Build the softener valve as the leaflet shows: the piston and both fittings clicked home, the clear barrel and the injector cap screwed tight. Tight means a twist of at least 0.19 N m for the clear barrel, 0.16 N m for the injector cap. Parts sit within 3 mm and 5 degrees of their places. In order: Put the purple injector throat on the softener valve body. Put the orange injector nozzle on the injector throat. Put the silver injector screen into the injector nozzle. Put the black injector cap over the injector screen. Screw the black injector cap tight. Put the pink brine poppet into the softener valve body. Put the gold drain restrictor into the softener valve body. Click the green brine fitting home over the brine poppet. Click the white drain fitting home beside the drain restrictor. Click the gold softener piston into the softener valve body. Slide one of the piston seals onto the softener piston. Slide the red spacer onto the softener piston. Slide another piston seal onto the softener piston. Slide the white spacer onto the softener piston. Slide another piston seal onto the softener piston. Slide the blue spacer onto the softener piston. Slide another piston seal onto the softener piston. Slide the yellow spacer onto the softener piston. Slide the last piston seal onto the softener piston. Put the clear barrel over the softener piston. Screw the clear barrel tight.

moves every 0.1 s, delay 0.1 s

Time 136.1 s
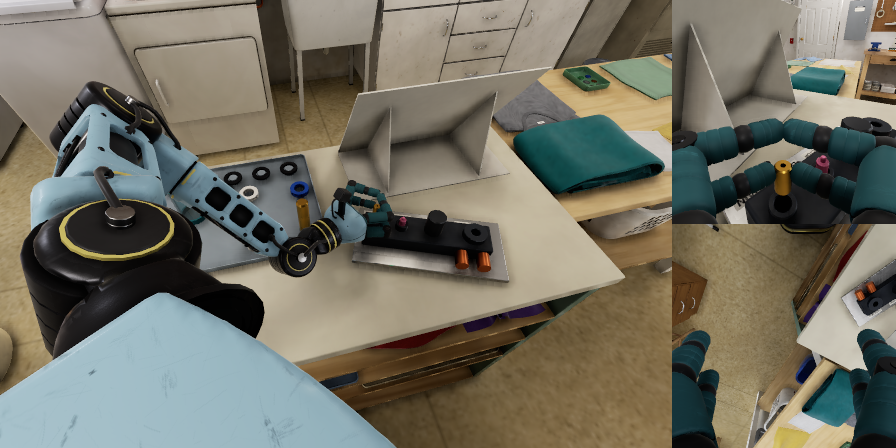C552 R618526281500600500431500572112t519434631i519566631m481566631r481434631e581503221 L523619357576505564564500424000t518506608i519493609m481487608r481512609e428562333 E546552

hold
hold
L499503500503500498500
L499506500505500495500
L499509499
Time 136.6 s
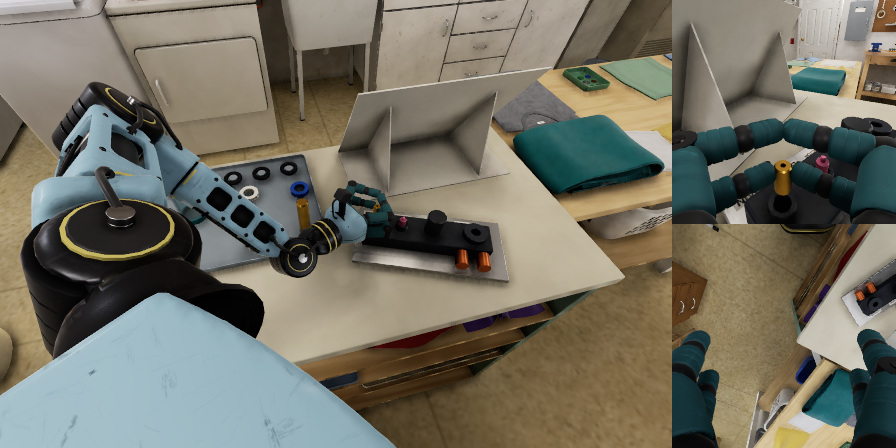C552 R618526281500600500431500572112t519434631i519566631m481566631r481434631e581503221 L523619357576503565565500424000t518506608i519493609m481487608r481512609e429563334 E546552

L500510498503500497500
L500509498
L500508498
L500507498
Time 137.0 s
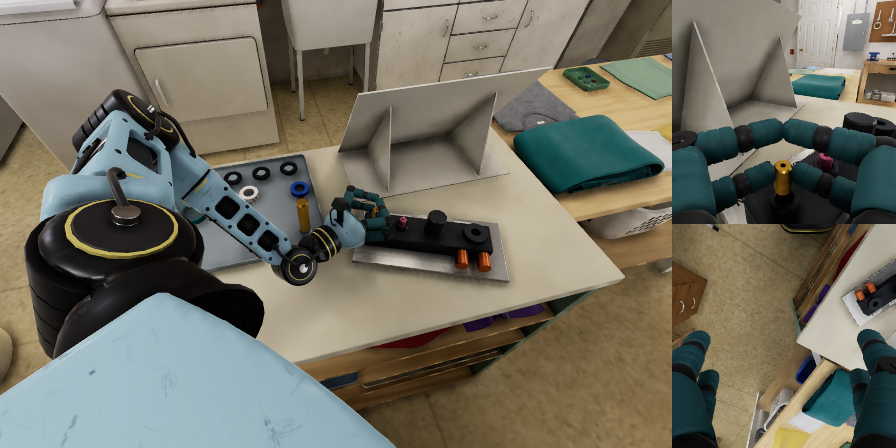C552 R618526281500600500431500572112t519434631i519566631m481566631r481434631e581503221 L523622357576498565565500424000t518506608i519493609m481487608r481512609e432566334 E546552

L500507498
L500507499
L500507499
hold
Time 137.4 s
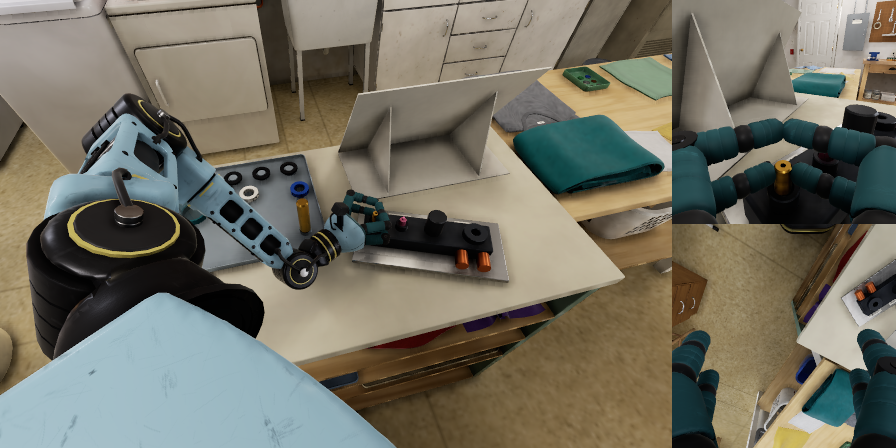C552 R618526281500600500431500572112t519434631i519566631m481566631r481434631e581503221 L523625357576498565565500424000t518506608i519493609m481487608r481512609e434567335 E546552

hold
hold
hold
hold
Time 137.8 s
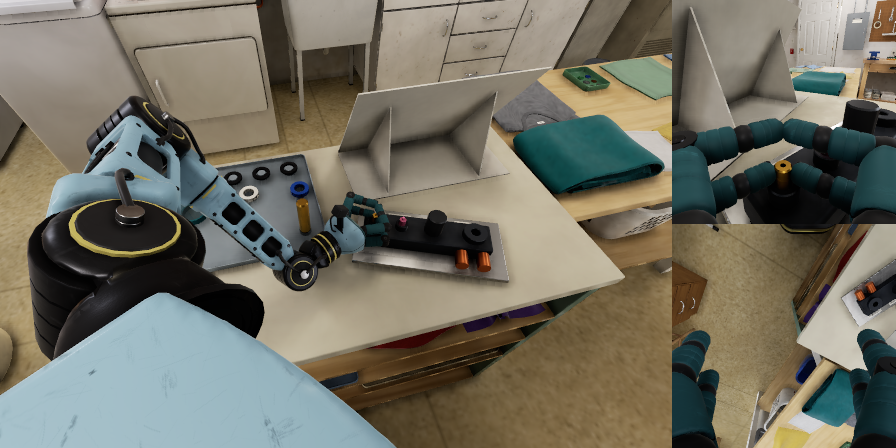C552 R618526281500600500431500572112t519434631i519566631m481566631r481434631e581503221 L523626357576498565565500424000t518506608i519493609m481487608r481512609e434568335 E546552

hold
Lt500501500i500500499m500501499r500499499
Lt500506500i500495500m500498500r500503500
Lt500512501i500489501m500494501r500507501
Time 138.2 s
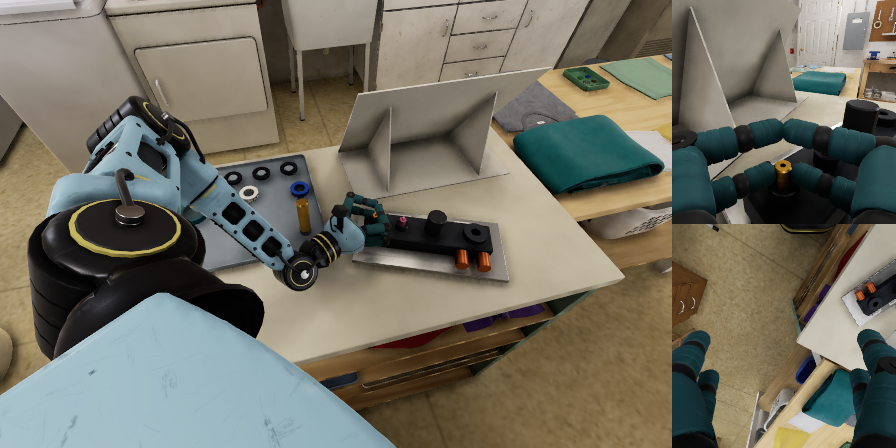C552 R618526281500600500431500572112t519434631i519566631m481566631r481434631e581503221 L523626357576498565565500424000t518507609i519492608m481487608r481513609e434568335 E546552

Lt500513501i500488501m500493501r500508501
hold
Li500495500r500503500
hold
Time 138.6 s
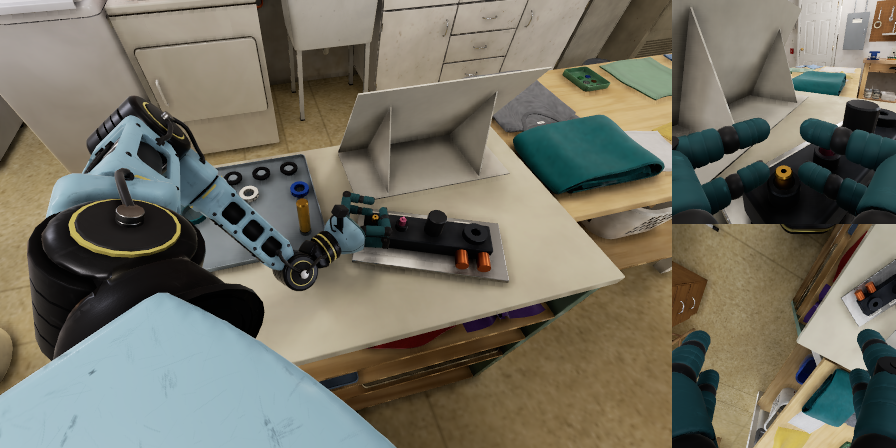C552 R618526281500600500431500572112t519434631i519566631m481566631r481434631e581503221 L523626357576498565565500424022t518520610i519481609m481480609r481520610e434568335 E546552

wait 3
L500497498
L500494498
L500487499499500501500t500506501i500494501m500494501r500506501
L500479499498500502500
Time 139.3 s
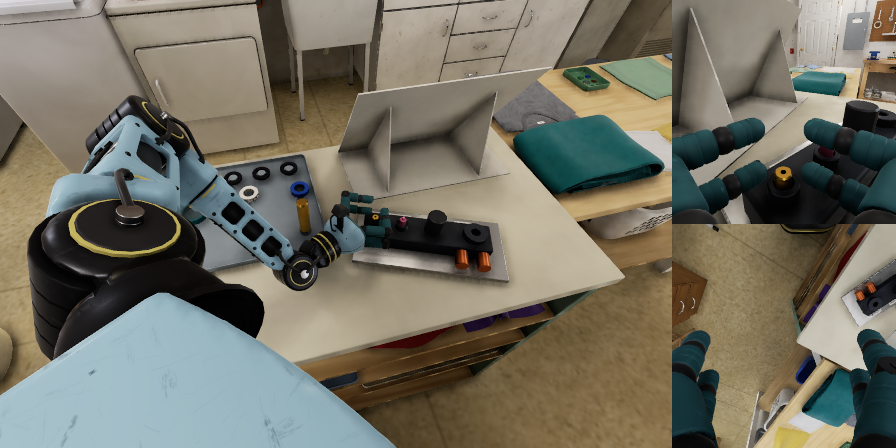C552 R618526281500600500431500572112t519434631i519566631m481566631r481434631e581503221 L523625357576499565565500424025t518521610i519480609m481480610r481521609e433567335 E546552

L500472499497500504500t500507503i500492503m500493503r500507503
L500466499496499505500t500513510i500486510m500486510r500514510
L500470498496500505500t500512509
L500480498
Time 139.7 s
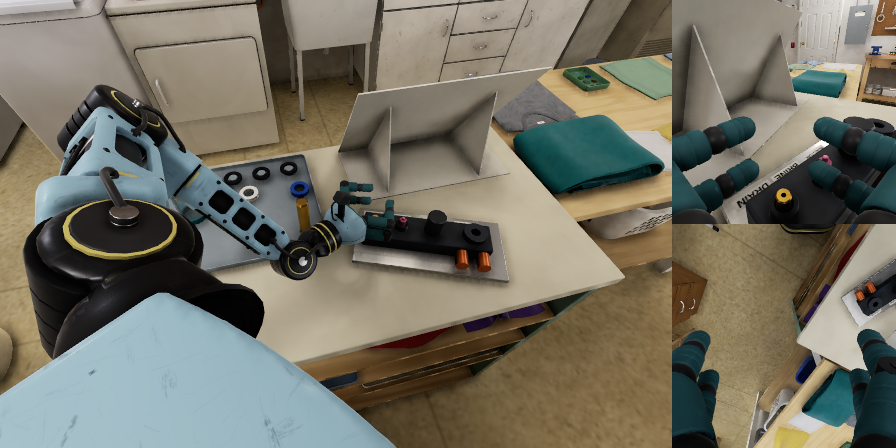C552 R618526281500600500431500572112t519434631i519566631m481566631r481434631e581503221 L523616357576505565565500424048t519533617i519468615m481469616r481531615e426560332 E546552

Li500496503
hold
hold
hold
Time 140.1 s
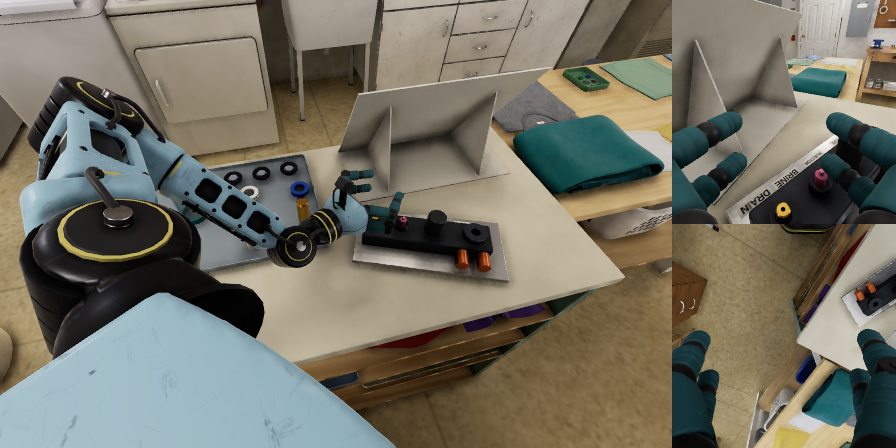C552 R618526281500600500431500572112t519434631i519566631m481566631r481434631e582503221 L523613357576507565565500424060t518538620i519462620m481462620r481538620e424559331 E546552

Lt500504504i500496504m500496504r500504504
Lt500513509i500487509m500487509r500513509
Lt500520511i500480511m500480511r500520511
Lt500520508i500477508m500477508r500523508
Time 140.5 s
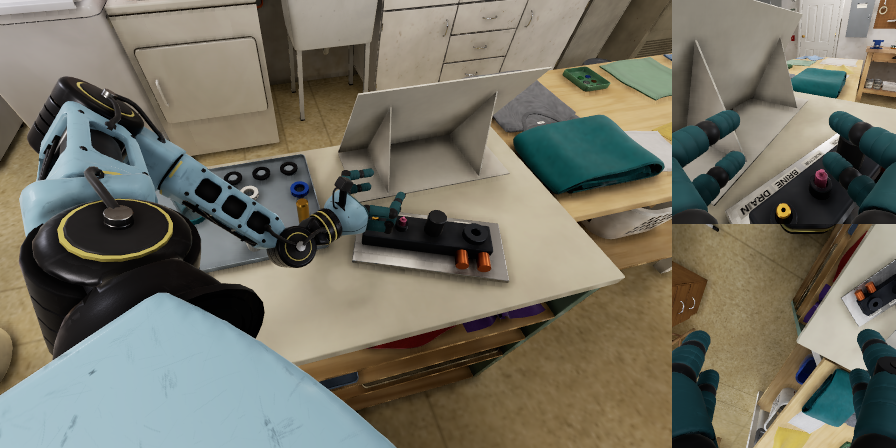C552 R618526281500600500431500572112t519434631i519566631m481566631r481434631e582503221 L523613357576507565565500424076t518547626i519455626m481455626r481545626e424559331 E546552

Li500483503m500483503r500517503
Lt500508500
L500499498r500504500
hold
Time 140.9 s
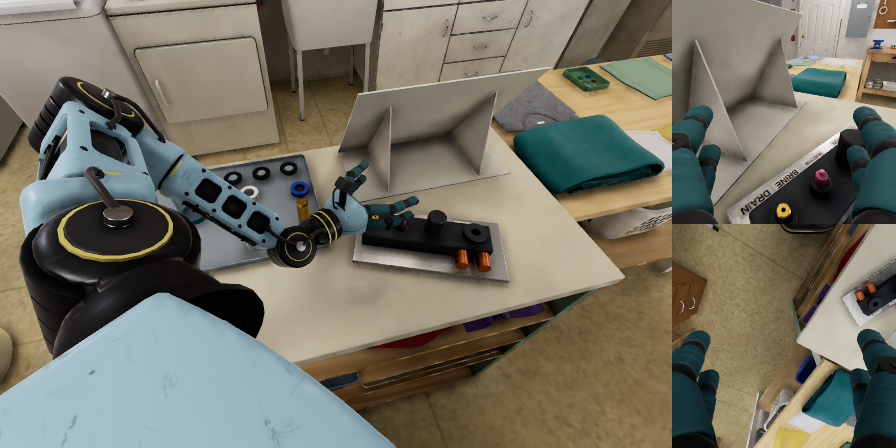C552 R618526281500600500431500572112t519434631i519566631m481566631r481434631e581503221 L523613357576507565565500424112t518564632i519435631m481435631r481565631e424559331 E546552

L501499497500501500500t500495499i500506500m500507500r500493500
L509498490498505501500t500488500i500513500m500513500r500487500
L519496482496511502500t500488500
L529494472494518503500t500488500i500511500m500512500r500489500
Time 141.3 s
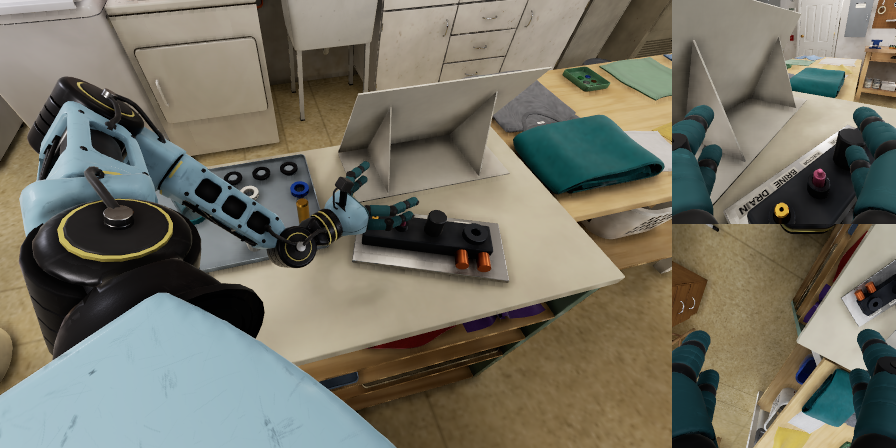C552 R618526281500600500431500572112t519434631i519566631m481566631r481434631e582503221 L524613356578508563563500422099t518557631i519442631m481443631r481558631e424559331 E546552

L535492464493523504500t500489500i500511500m500512500r500488500
L536489457492527506500t500489500i500512500m500512500r500488500
L533487453492530507500t500489500i500512500m500512500r500488500
L527486452493532508500t500489500i500511500m500512500r500488500
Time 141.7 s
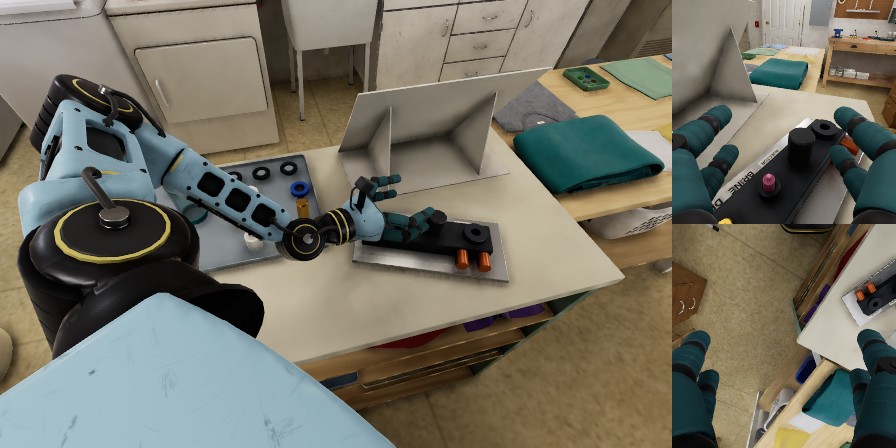C552 R618526281500600500431500572112t519434631i519566631m481566631r481434631e581503221 L536611344590517540542496409073t518544631i519455631m481456631r481545631e424558331 E546552

L519487454494532510500t500489500i500512500m500512500r500488500
L509488458496532513500t500488500i500512500m500512500r500488500
L500489463497531515500t500489500i500512500m500512500r500488500
L489493472498527517500t500495500i500505500m500505500r500495500
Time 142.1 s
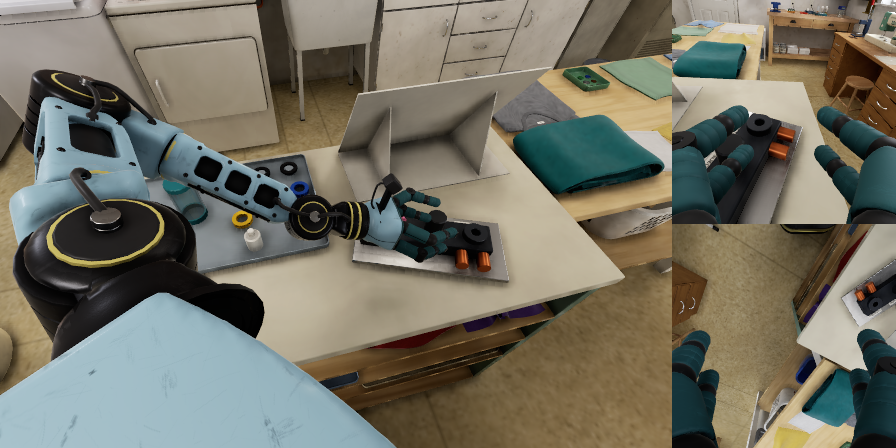C552 R618526281500600500431500572112t519434631i519566631m481566631r481434631e581503221 L542607329595530506508492401046t518530631i519468631m481469631r481531631e421555330 E546552

L481496481500524520500t500496500i500506500m500505500r500494500
L472499493501519524500t500496499i500505499m500505499r500494499
L462502504502515528500t500498500i500502500m500502500r500498500
L452503518503509531500i500502500m500501500r500499500e483496484
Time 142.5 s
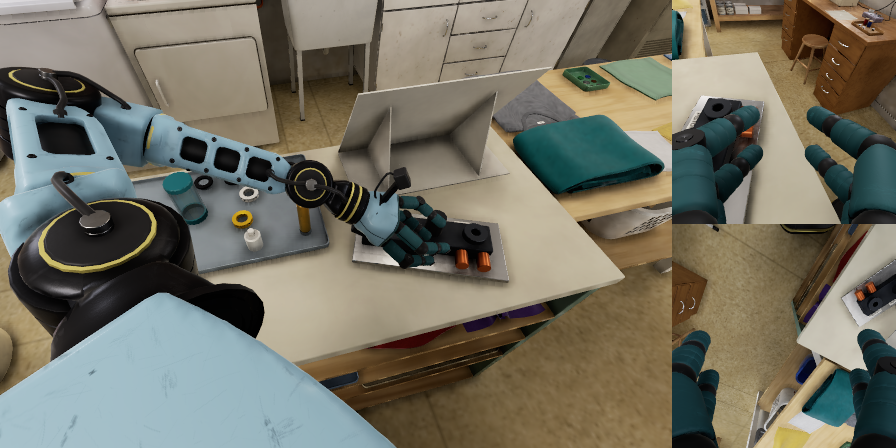C552 R618526281500600500431500572112t519434631i519566631m481566631r481434631e581503221 L535607323585550482484491402033t518524631i519475631m481476631r481524631e416552326 E546552

Re500502502 L444503529503504532500e483499484
L438500537503498532500
L435498542503493532500
L434495544503488530500
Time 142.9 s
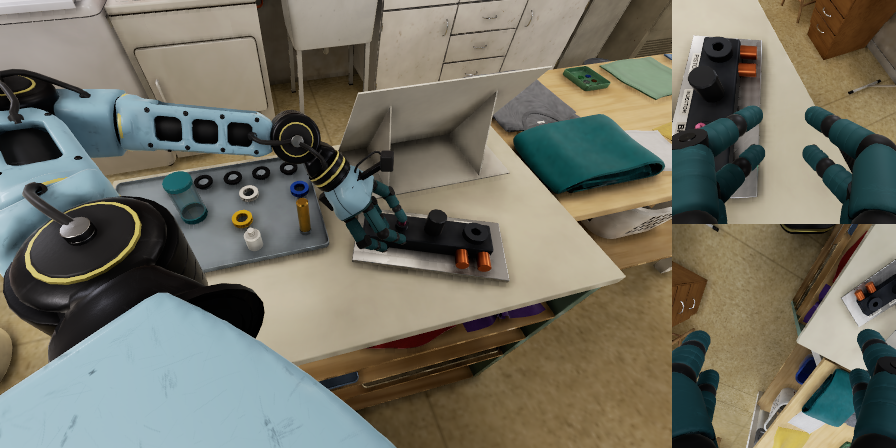C552 R618526281500600500431500572112t519434631i519566631m481566631r481434631e581503221 L517608332562576480484488402032t518524631i519476631m481476631r481524631e410552320 E546552

L433492544503484529500
L432488543502481527500
L431486541502478525500e491500486
L430484539501476523500
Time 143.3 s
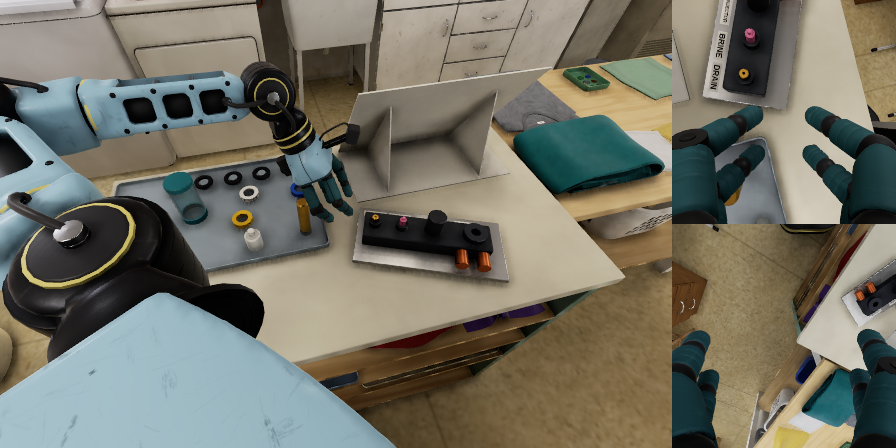C552 R618526281500600500431500572112t519434631i519566631m481566631r481434631e582503221 L494606347538592491505489401032t518524631i519476631m481476631r481524631e406551315 E546552

L429482536501474521500
L428481532501472519500
L428481528500471517500
L428482524500469515500e491498486
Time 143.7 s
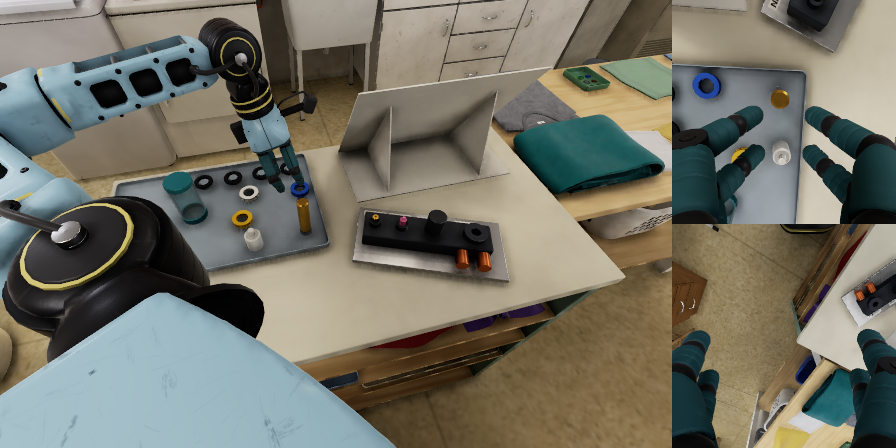C552 R618526281500600500431500572112t519434631i519566631m481566631r481434631e582503221 L471600360518598500535494407032t518524631i519476631m481476631r481524631e403550309 E546552

L429483520499468514500e492500486
L429485516499468512500e493500486
L430488513499467510500e493499486
L431492510499467508500
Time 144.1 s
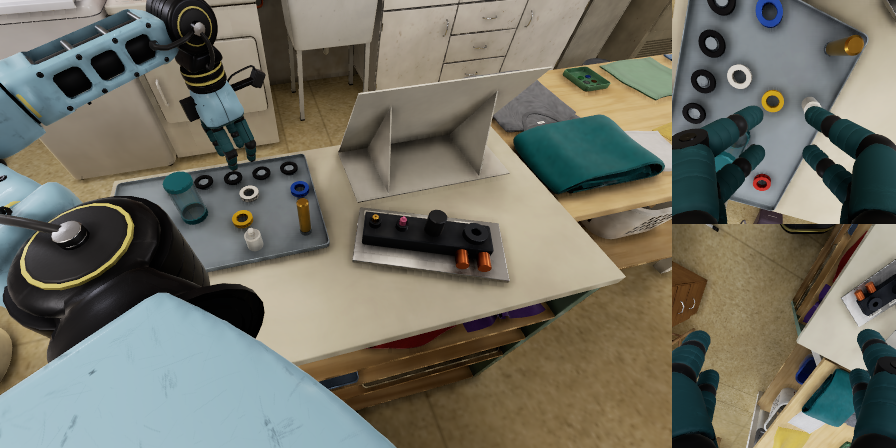C552 R618526281500600500431500572112t519434631i519566631m481566631r481434631e582503221 L447595367503600502566499425032t518524631i519476631m481476631r481524631e400550304 E546552

L431496507498467506500
L431502503498467504500
L432507501498466503500
L433515499499466501500e494501485
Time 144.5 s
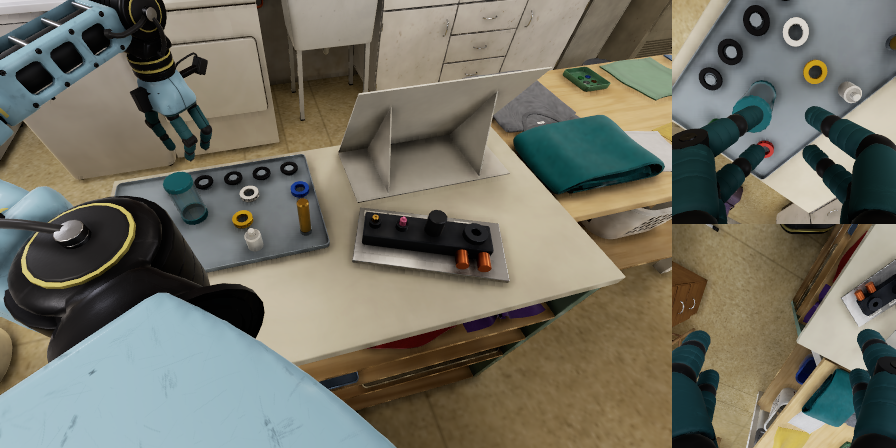C552 R618526281500600500431500572112t519434631i519566631m481566631r481434631e582503221 L425595370497600499589502454032t518524631i519476631m481476631r481524631e398549299 E546552

L433523498499466500500e495505487
L434533497500467499500e497508488
L435542496500468499500
L439549495501471499500
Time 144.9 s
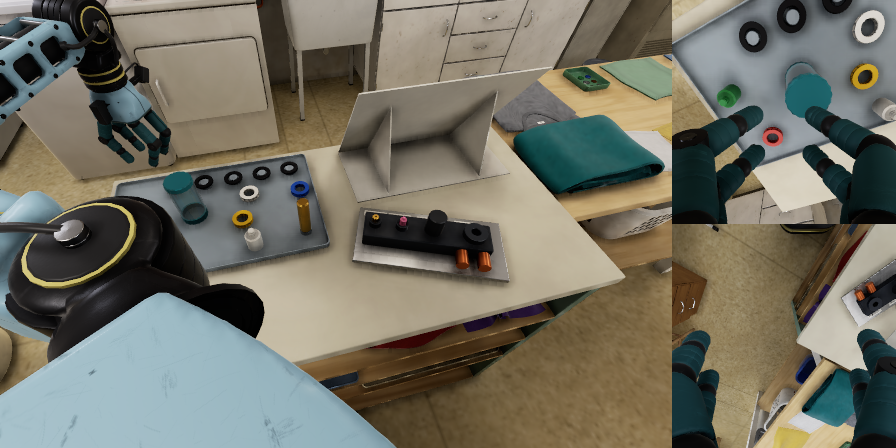C552 R619526281500600500431500572112t519434631i519566631m481566631r481434631e582503222 L403603370499600497600500491032t518524631i519476631m481476631r481524631e396551295 E546552

L444551494503475500500
L454547494504480501500
L464538495504486502500e500512499
L477525496503491502500
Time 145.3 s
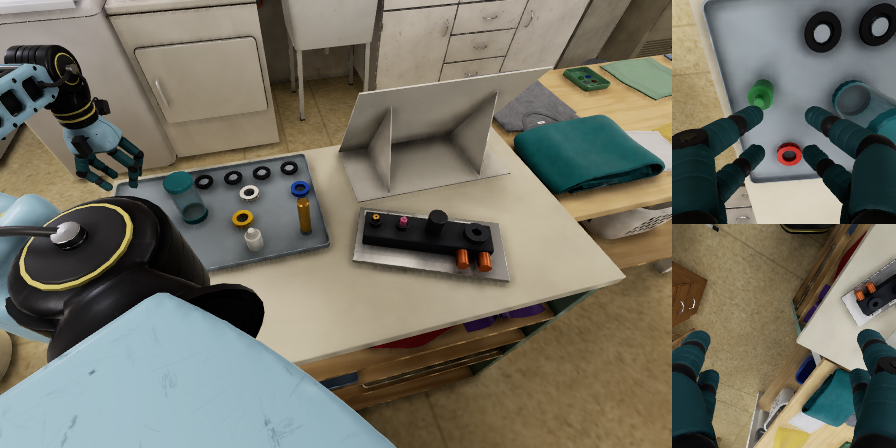C552 R619526281500600500431500572112t519434631i519566631m481566631r481434631e582503222 L386619368501600498598499518032t518524631i519476631m481476631r481524631e396554294 E546552

L488513497
hold
hold
hold
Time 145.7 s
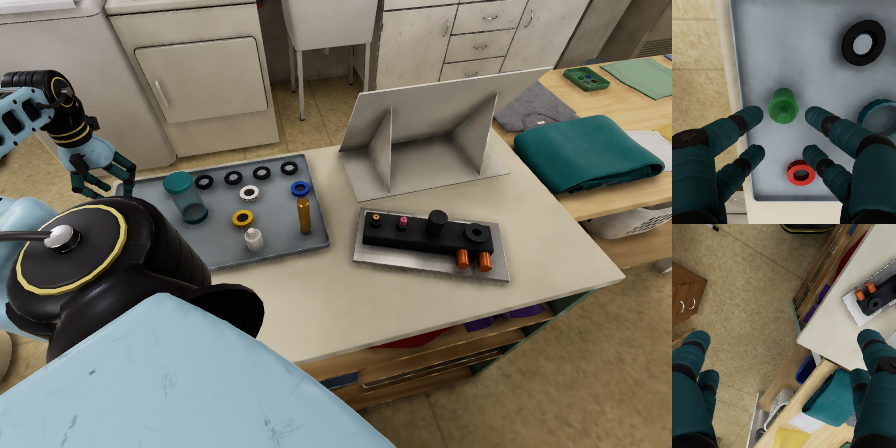C552 R619526281500600500431500572112t519434631i519566631m481566631r481434631e582503222 L382624368500600500597500524032t518524631i519476631m481476631r481524631e396555294 E546552

L499509499500500500500
L499519499
L500529499
L500533499
